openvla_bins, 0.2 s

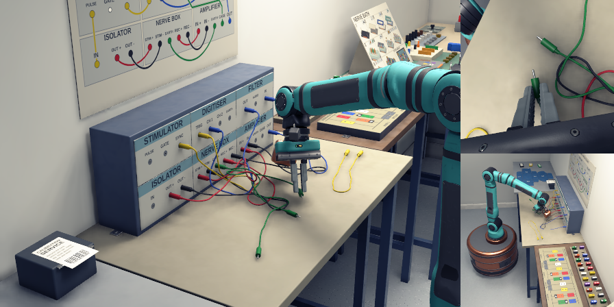R 180 89 1672, 5 100 -8, -100 5 -7, 10. Camera 760, -2 -92 -38

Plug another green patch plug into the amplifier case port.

127 101 142 131 198 155 0
